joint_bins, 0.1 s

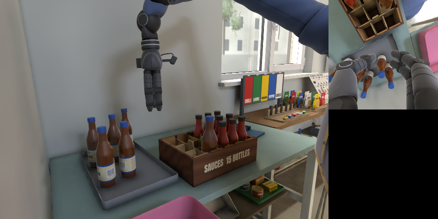R joints 129 15 -113 111 -64 32 62, 643 54 270, -2 1 -100, -56 83 2, 37, tips 0 -31 177, 15 29 178, -15 29 178. Torso joints 572. Base. Camera 261 600 387, 52 -83 -21, -85 -52 -4

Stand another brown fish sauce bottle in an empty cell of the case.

126 123 127 117 127 128 134 62 128 128 128 128 128 128 128 128 128 128 128 128 128
